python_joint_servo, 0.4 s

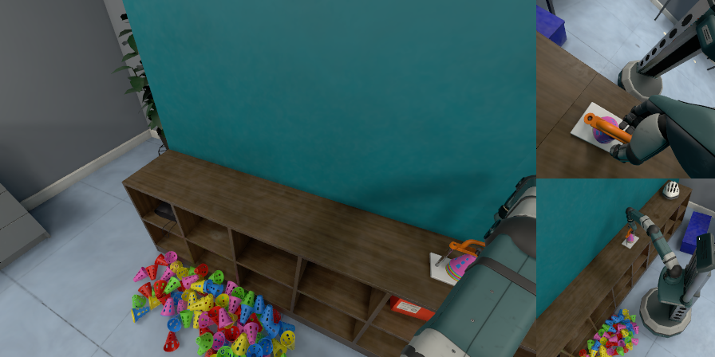R joints 47 59 50 80 167, 500 -488 182, 41 -24 -88, -72 51 -47, 28, tips 15 25 125, 21 69 125, 4 68 125. Torso joints 515. Base. Camera 25 177 834, 76 4 -65, 5 -100 0
arm.servo_j([0.826, 1.028, 0.872, 1.398, 2.917])
arm.gripper.move(0.028)
arm.move_thumb(0.015, 0.025, 0.125)
arm.move_index(0.021, 0.069, 0.125)
arm.move_middle(0.004, 0.068, 0.125)
torso.move(0.515)
base.move(0.000, 0.000, 0.000)

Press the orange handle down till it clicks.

arm.servo_j([0.828, 0.969, 0.939, 1.390, 2.915])
arm.gripper.move(0.029)
arm.move_thumb(0.015, 0.024, 0.124)
arm.move_middle(0.004, 0.069, 0.125)
